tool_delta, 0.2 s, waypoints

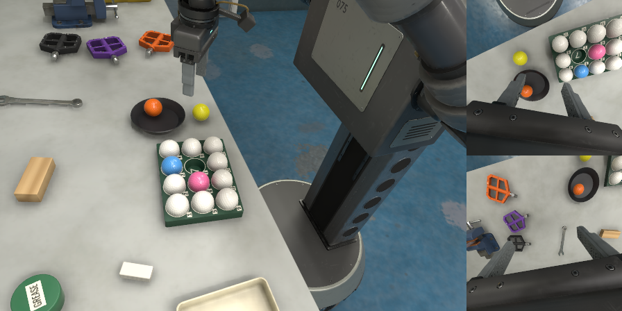R -225 233 756, 0 100 0, 34 0 -94, 110. L -28 384 559, 0 100 0, -26 0 -96, 64. Camera 548, 9 73 68, 99 -13 0

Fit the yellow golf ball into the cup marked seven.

R500500500 L498457531500500511500
